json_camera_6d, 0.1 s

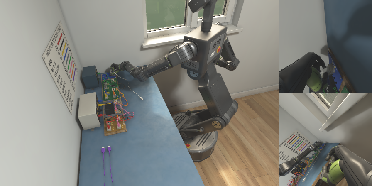R 327 -299 1500, -68 58 -46, -72 -40 57, 9, tips 18 30 106, 18 64 108, 7 44 74, -10 40 66, -21 39 60. L -274 -185 1587, -81 54 24, 20 63 -75, 4, tips 16 -33 106, 18 -59 109, 6 -45 62, -11 -44 55, -22 -42 50. Base. Camera 898, -9 -76 -65
{"right": {"position": [0.327, -0.299, 1.500], "rotation": [-0.150, -0.714, -0.684, -0.721, -0.395, 0.570], "gripper": 0.009, "thumb": [0.018, 0.030, 0.106], "index": [0.018, 0.064, 0.108], "middle": [0.007, 0.044, 0.074], "ring": [-0.010, 0.040, 0.066], "little": [-0.021, 0.039, 0.060]}, "left": {"position": [-0.274, -0.185, 1.587], "rotation": [0.559, 0.554, 0.617, 0.198, 0.633, -0.748], "gripper": 0.004, "thumb": [0.016, -0.033, 0.106], "index": [0.018, -0.059, 0.109], "middle": [0.006, -0.045, 0.062], "ring": [-0.011, -0.044, 0.055], "little": [-0.022, -0.042, 0.050]}, "base": [0.000, 0.000, 0.000]}

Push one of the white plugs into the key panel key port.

{"right": {"position": [0.326, -0.299, 1.500], "rotation": [-0.149, -0.715, -0.683, -0.721, -0.395, 0.570], "gripper": 0.009, "thumb": [0.018, 0.030, 0.106], "index": [0.018, 0.064, 0.108], "middle": [0.007, 0.044, 0.075], "ring": [-0.010, 0.040, 0.066], "little": [-0.021, 0.039, 0.059]}, "left": {"position": [-0.271, -0.178, 1.592], "rotation": [0.564, 0.555, 0.612, 0.197, 0.629, -0.752], "gripper": 0.000, "thumb": [0.021, -0.056, 0.091], "index": [0.023, -0.038, 0.093], "middle": [0.006, -0.045, 0.063], "ring": [-0.011, -0.044, 0.055], "little": [-0.022, -0.043, 0.050]}, "base": [0.000, 0.000, 0.000]}
